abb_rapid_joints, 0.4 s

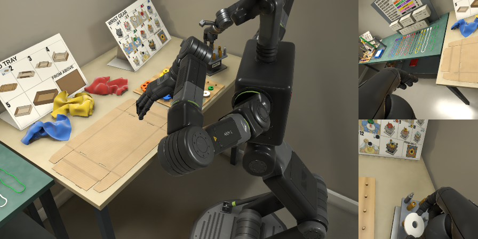R joints 26 119 -55 118 56 -40 96, 308 -583 159, 10 7 -99, 56 -83 0, 24, tips 15 19 124, 15 71 125, 6 45 63, -10 42 56, -22 42 51. L joints 139 63 -86 140 -78 107 -87, 276 240 387, 0 0 -100, -94 -34 0, 96, tips 15 12 123, 21 -106 124, 4 -106 125, -13 -107 122, -28 -104 102. Torso joints 324. Base. Camera -34 1056 1069, 23 -74 -64, -96 -27 -3
T_ROB_R: MoveAbsJ [25.8,118.9,-54.8,118.1,55.9,-40.1,95.9], vmax, fine, tool0;
T_ROB_R: g_MoveTo 23.7;
T_ROB_R: Set_thumb [15.0,19.3,124.3];
T_ROB_R: Set_index [15.1,71.2,125.1];
T_ROB_R: Set_middle [6.2,44.8,62.8];
T_ROB_R: Set_ring [-10.3,42.2,56.0];
T_ROB_R: Set_little [-21.9,41.6,50.9];
T_ROB_L: MoveAbsJ [138.6,63.5,-85.7,140.1,-77.5,107.2,-86.9], vmax, fine, tool0;
T_ROB_L: g_MoveTo 96.0;
T_ROB_L: Set_thumb [15.0,12.0,123.1];
T_ROB_L: Set_index [21.1,-105.6,124.2];
T_ROB_L: Set_middle [4.0,-106.2,125.3];
T_ROB_L: Set_ring [-12.5,-106.9,121.5];
T_ROB_L: Set_little [-28.1,-104.4,102.2];
Set_torso [323.5];
Set_base [0.0,0.0,0.0];

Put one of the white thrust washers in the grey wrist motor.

T_ROB_R: MoveAbsJ [22.6,117.3,-62.9,103.6,64.4,-19.0,80.0], vmax, fine, tool0;
T_ROB_R: g_MoveTo 8.5;
T_ROB_R: Set_thumb [15.9,31.8,122.3];
T_ROB_R: Set_index [16.5,59.5,122.6];
T_ROB_R: Set_middle [6.2,44.8,62.7];
T_ROB_R: Set_ring [-10.6,42.4,55.8];
T_ROB_R: Set_little [-21.5,41.6,50.8];
Set_base [0.0,-0.1,0.0];
